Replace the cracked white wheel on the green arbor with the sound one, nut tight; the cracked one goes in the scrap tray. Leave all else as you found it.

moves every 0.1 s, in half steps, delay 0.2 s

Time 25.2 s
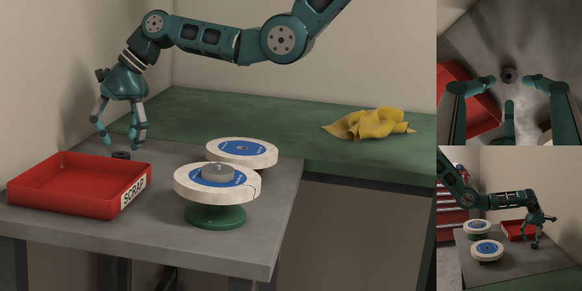C518 R459591540500600500596500527063t500460652i534520652m466520652e538536521

R560468424499478497500m498501500
R562474425499476497500
R563478423499474497500
R561482422500472500500
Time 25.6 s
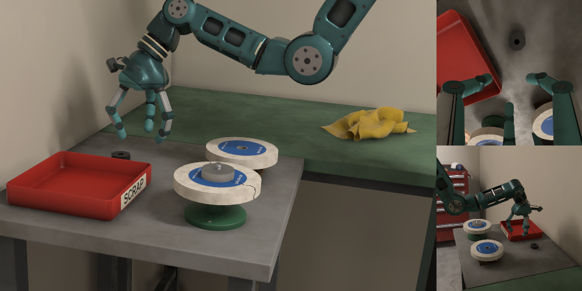C518 R470584527500600500591500540069t500457652i537522652m463521652e546541515

R561484422500472500500
R563484423499474497500
R563484423499474497500
R563486423498474499500
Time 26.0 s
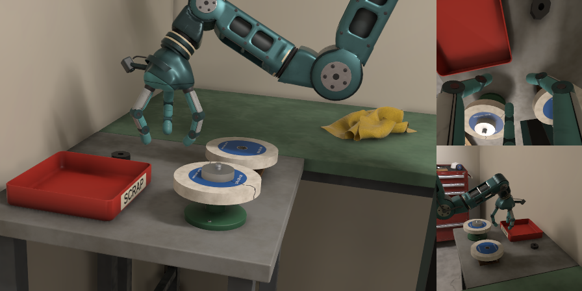C518 R483580511499600501581500558069t500457652i537522652m463522652e557546509

R563488423498474499500
R560490426499476497500
R555492433499478497500
R546498447498480499500
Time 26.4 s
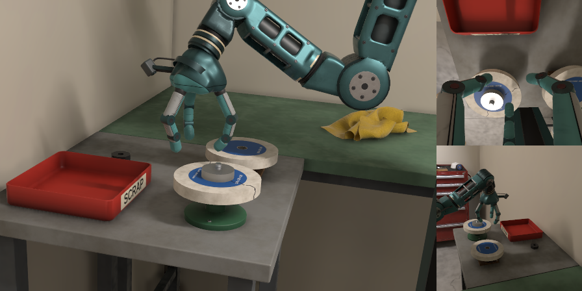C518 R496577494500600500569500572069t500457652i537522652m463522652e567549504

R532506459498482499500
R519518473498488499500
R509530488
R503534499500498500500
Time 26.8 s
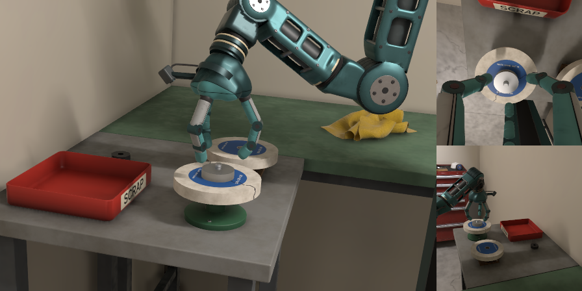C518 R505577483500600500558500581069t500457652i537522652m463522652e574550503

R499530502
R499522502t500505500i495497500m504498500
R500514500t500511500i490494500m509495500
Rt500512500i490494500m510494500
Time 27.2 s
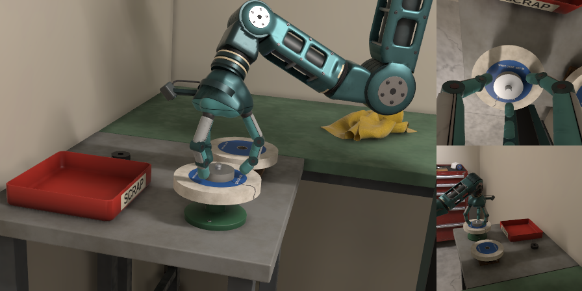C518 R506585483500600500557500582068t500458652i537521652m463521652e577550503

R500502500t500503499i496498499m503498499
Rt500509496i488493495m512493496
Rt500519493i477486489m522487490
Rt500526489i469482483m530483484
